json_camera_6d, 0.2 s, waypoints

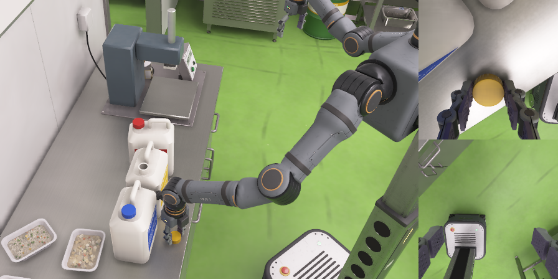R 326 -433 1807, -6 72 70, 77 -41 49, 106. L -113 313 1462, -6 71 70, 71 -46 53, 39. Camera 1269, 6 -72 -70
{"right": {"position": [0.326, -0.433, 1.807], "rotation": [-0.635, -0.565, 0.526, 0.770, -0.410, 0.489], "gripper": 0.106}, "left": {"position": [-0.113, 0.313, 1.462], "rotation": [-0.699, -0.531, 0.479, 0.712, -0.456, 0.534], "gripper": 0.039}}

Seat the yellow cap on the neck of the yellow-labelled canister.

{"right": {"position": [0.326, -0.433, 1.807], "rotation": [-0.635, -0.566, 0.526, 0.770, -0.409, 0.489], "gripper": 0.106}, "left": {"position": [-0.113, 0.313, 1.462], "rotation": [-0.699, -0.530, 0.480, 0.712, -0.457, 0.532], "gripper": 0.000}}
